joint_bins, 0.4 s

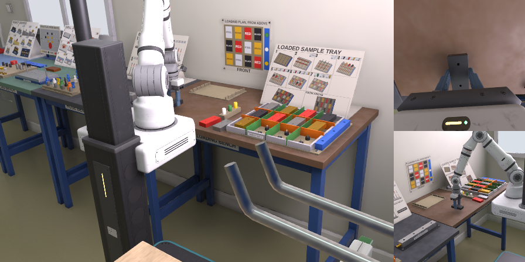R joints -33 35 121 -1 24 31, 438 242 43, 1 0 -100, 4 -100 0, 42. Torso joints 555. Base. Camera -914 -978 673, 71 58 -40, 61 -79 -6

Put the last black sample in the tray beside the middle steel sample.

159 99 153 129 132 98 74 128 128 128 128
